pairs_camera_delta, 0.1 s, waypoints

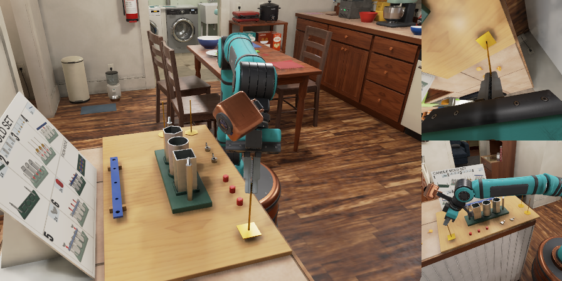R 83 97 689, -5 99 -13, 100 4 -7, 3. Base. Camera 537, -1 -89 -45

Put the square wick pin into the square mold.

position x=-32 y=-84 z=-4 rotation rx=-0.2 ry=-0.5 rz=-0.2 grip=-3 | base forward=+1 left=+0 turn_left=+0.0
